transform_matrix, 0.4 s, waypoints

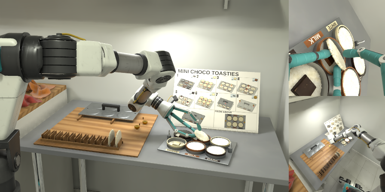R 460 -692 809, -40 -78 -48, -88 18 44, 26, tips 0 -20 200, 17 10 200, -17 10 200. Base. Camera -831 -408 1421, 95 -4 -32, -3 -100 1
matrix: 0.254 -0.879 -0.403 0.460 -0.598 0.184 -0.780 -0.692 0.760 0.439 -0.479 0.809; gripper: 0.026; thumb: 0.000 -0.020 0.200; index: 0.017 0.010 0.200; middle: -0.017 0.010 0.200
base: 0.000 0.000 0.000

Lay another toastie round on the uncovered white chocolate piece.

matrix: 0.254 -0.880 -0.403 0.462 -0.598 0.185 -0.780 -0.687 0.761 0.439 -0.479 0.814; index: 0.018 0.010 0.200
